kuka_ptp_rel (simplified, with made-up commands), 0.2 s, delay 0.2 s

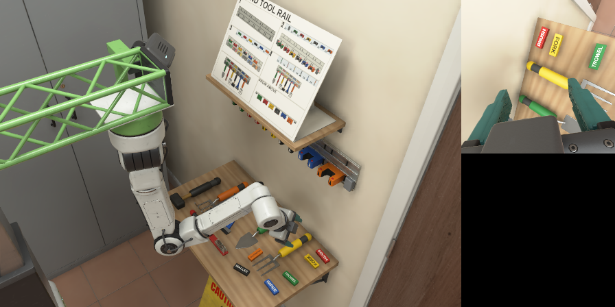R joints -71 -3 99 125 19 -94 43, 722 -225 206, 56 1 -83, -74 -44 -51, 79. Torso joints 594. Base. Camera 54 -841 1375, 41 61 -68, 83 -56 0

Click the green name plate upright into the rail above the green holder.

PTP_REL {A1 -1.11, A2 -5.19, A3 -2.92, A4 -4.13, A5 1.20, A6 -0.27, A7 -7.22}
